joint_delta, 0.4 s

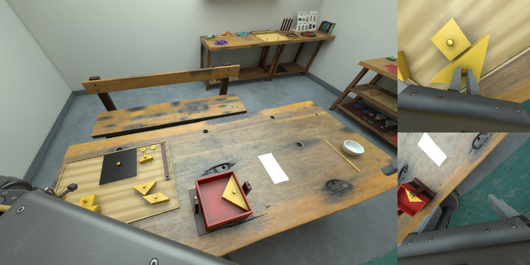R joints -26 132 20 114 -63 28 138, 433 -461 1209, 0 0 -100, 0 -100 0, 110. L joints 51 95 -124 108 -17 -14 -109, 125 593 828, 0 0 -100, -36 -93 0, 13. Torso joints 859. Base. Head 16 48. Camera 127 23 1553, 64 18 -74, 27 -96 0

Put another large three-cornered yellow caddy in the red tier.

R498501501498501501500500 L523553580579387474525487 B500500500
